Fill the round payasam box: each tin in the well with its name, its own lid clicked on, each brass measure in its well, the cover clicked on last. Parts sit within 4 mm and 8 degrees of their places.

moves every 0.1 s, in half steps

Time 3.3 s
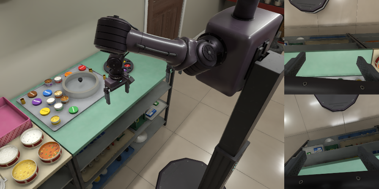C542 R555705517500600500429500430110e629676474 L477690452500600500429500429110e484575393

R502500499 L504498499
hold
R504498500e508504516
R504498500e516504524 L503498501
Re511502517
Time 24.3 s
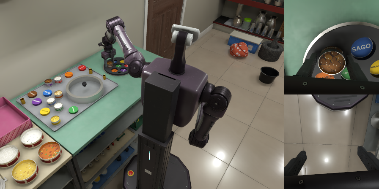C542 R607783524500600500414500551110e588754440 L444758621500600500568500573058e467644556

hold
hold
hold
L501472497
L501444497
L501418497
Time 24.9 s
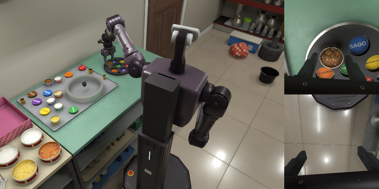C542 R607783524500600500414500551110e588754440 L444750621500600500568500573058e467641555

L495408491500498500510
L467426474503488501500
L438456455503478503500e486474465
L420480441501470504500
L416492436501468504500
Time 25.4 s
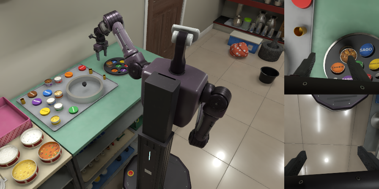C542 R607783524500600500414500551110e588754440 L430736611498600502553500585068e465631544

L416500432502466506500
L417500429502466506500
L420498426502466506500
L422498420502466506500
L425498417502468506500
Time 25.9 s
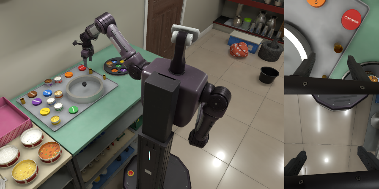C542 R607783524500600500414500551110e588754440 L407737591492600502523500597068e457630533

L431496415500468506500
L436496411500466506500e489494470
L440498410500466506500
L443498406500466506500
L448498402498466505500
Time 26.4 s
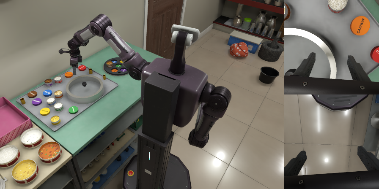C542 R607783524500600500414500551110e588754441 L390736566487599499491500600068e453628522

L451496401498466505500
L457498399498466507500
L462498395498466507500
L466498393498466505500
L472498393498466505500
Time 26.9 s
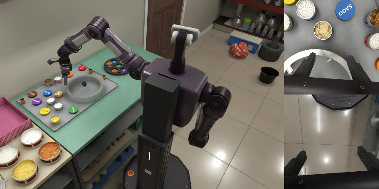C542 R607783524500600500414500551110e588754441 L379736538483598492459500591068e450627511

L478498391498466505500
L481498389498466505500
L486498390498466505500
L492498390495466504500e505494485
L498498387495466504500e510492509
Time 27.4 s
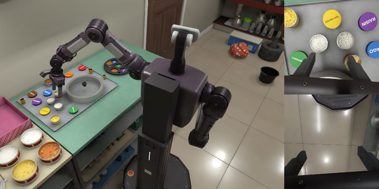C542 R607783524500600500414500551110e588754441 L375736507483597484431500573068e451625502

L503496390495466504500e509492514
L507496390495466504500e505496509
L513498388495464504500e501500502
L516502391495466504500e496504500
L516516406496470501500e486512503
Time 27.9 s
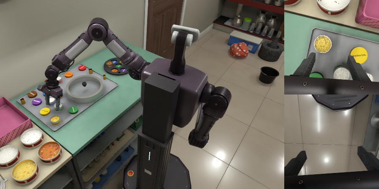C542 R607783524500600500414500551110e588754441 L378737477486596474411500546068e452624503

L514532426496476501500e476522511
L507540457496488501500e474526516
L503538486498496501500e478524510
L502522499e487514505
hold
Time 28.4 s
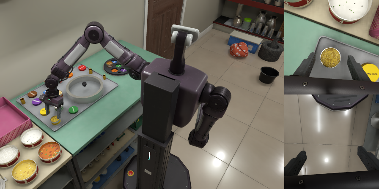C542 R607783524500600500414500551110e588754441 L379745470488595471408500539068e447629505

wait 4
L502500499
hold
L502500499
hold
hold
hold
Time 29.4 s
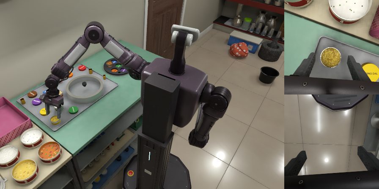C542 R607783524500600500414500551110e588754441 L379745470488595471408500539068e447629506

L502522499
L502544499
L502552499
L502546499500500500476
L501528497
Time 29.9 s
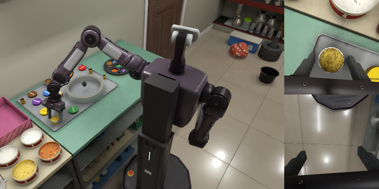C542 R607783524500600500414500551110e588754441 L379756470488595471408500539068e442635505

L501508497
L502500499
hold
hold
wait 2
L500498500500500500492
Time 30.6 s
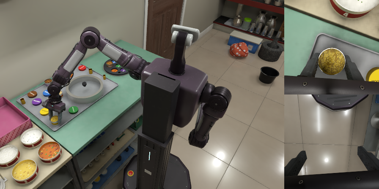C542 R607783524500600500414500551110e588754441 L379757470488595471408500539051e441636505

hold
hold
hold
L500474500
L500448504500502500500
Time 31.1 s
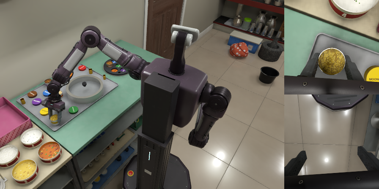C542 R607783524500600500414500551110e588754441 L379755471488595471408500539051e442635505

L497426520500508500500
L494420545500514500500
L487438573500522500500
L483466594500528500500
L482486605500532500500
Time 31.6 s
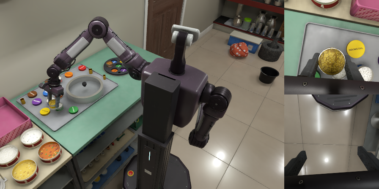C542 R607783524500600500414500551110e588754441 L376739486483595473415500553051e451626512

L486496608502534499500
L492498608502532499500
L498498608501532502500
L503498608501532502500
L507498609502532499500
